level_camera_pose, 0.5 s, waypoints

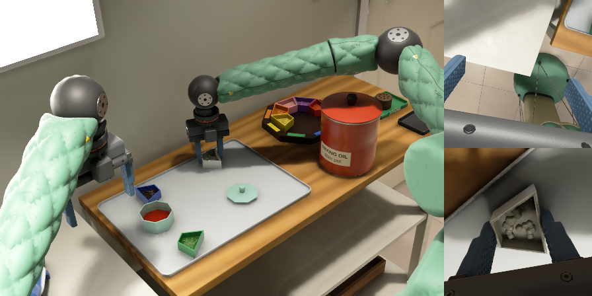R -80 951 1337, 1 100 0, 97 -1 24, 48. L -249 663 800, 0 100 0, 75 0 66, 110. Camera 982, -3 57 82, 100 5 0
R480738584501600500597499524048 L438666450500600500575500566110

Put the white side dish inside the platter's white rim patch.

R480738584501600500597499524042
